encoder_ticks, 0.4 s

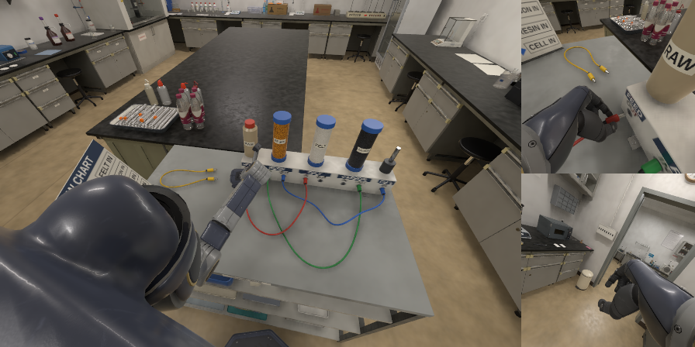R joints 80 15 -49 124 -62 -108 64, 198 -541 261, -11 -53 -84, -56 -66 50, 15, tips 15 26 124, 15 69 126, 7 43 74, -10 40 66, -22 39 59. L joints 46 24 -38 78 -23 -78 120, 518 473 46, 55 12 -83, 41 -90 14, 4, tips 16 -33 124, 16 -59 126, 7 -45 62, -10 -43 56, -22 -42 51. Torso joints 750. Base. Head 39 46. Camera 95 51 692, 54 44 -72, 63 -78 0
2962,2217,1490,3460,1344,814,2778,15,15,26,124,15,69,126,7,43,74,-10,40,66,-22,39,59,2575,2323,1621,2931,1786,1159,3413,4,16,-33,124,16,-59,126,7,-45,62,-10,-43,56,-22,-42,51,750,0,0,2048,2490,2571

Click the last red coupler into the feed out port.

2963,2216,1490,3460,1344,815,2778,16,15,25,125,15,69,126,7,43,74,-10,40,66,-21,39,60,2562,2350,1628,2898,1800,1164,3418,0,17,-46,120,18,-46,121,7,-45,63,-10,-44,55,-21,-42,51,750,0,0,2048,2490,2571
